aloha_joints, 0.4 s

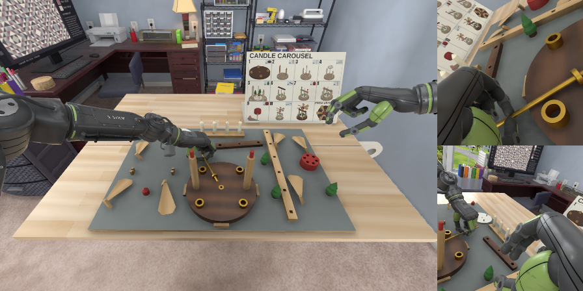R joints 68 74 -48 94 -50 65 159, 471 -285 239, -3 55 -84, 72 59 37, 27, tips 15 26 124, 24 68 125, 7 68 126, -10 40 66, -22 39 59. L joints 104 25 -134 78 -2 24 105, 565 45 22, 1 -23 -97, -42 88 -22, 0, tips 18 -37 105, 20 -53 108, 6 -44 68, -10 -40 60, -21 -40 55. Torso joints 426. Base. Head 0 42. Camera 107 -2 502, 74 0 -67, 0 -100 0
[1.811, 0.436, -2.335, 1.360, -0.043, 0.422, 1.837, 0.00, 0.018, -0.037, 0.105, 0.020, -0.053, 0.108, 0.006, -0.044, 0.068, -0.010, -0.040, 0.060, -0.021, -0.040, 0.055, 1.181, 1.289, -0.837, 1.633, -0.870, 1.136, 2.773, 0.28, 0.015, 0.026, 0.124, 0.024, 0.068, 0.125, 0.007, 0.068, 0.126, -0.010, 0.040, 0.066, -0.022, 0.039, 0.059, 0.426, 0.000, 0.000, 0.000, 0.002, 0.730]

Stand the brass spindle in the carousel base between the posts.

[1.881, 0.432, -2.359, 1.388, -0.043, 0.436, 1.871, 0.00, 0.019, -0.043, 0.103, 0.020, -0.047, 0.105, 0.006, -0.044, 0.064, -0.010, -0.041, 0.058, -0.021, -0.041, 0.053, 1.181, 1.291, -0.837, 1.634, -0.869, 1.136, 2.772, 0.27, 0.015, 0.026, 0.124, 0.024, 0.067, 0.125, 0.007, 0.068, 0.126, -0.010, 0.040, 0.065, -0.021, 0.039, 0.059, 0.426, 0.000, 0.000, 0.000, 0.002, 0.730]
